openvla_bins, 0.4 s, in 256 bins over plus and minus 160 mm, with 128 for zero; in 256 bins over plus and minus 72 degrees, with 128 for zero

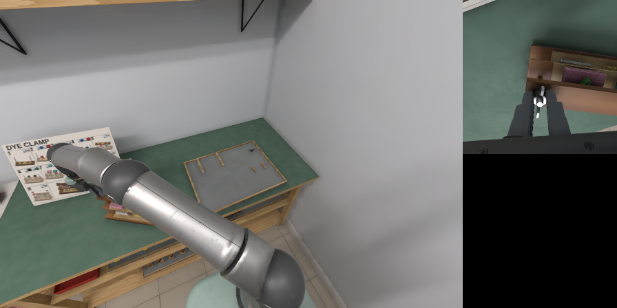R -536 159 735, 0 70 71, 100 -6 6, 14. Base. Camera 1550, 0 -70 -72

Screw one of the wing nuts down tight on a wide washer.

128 128 128 128 128 128 119 128 128 128
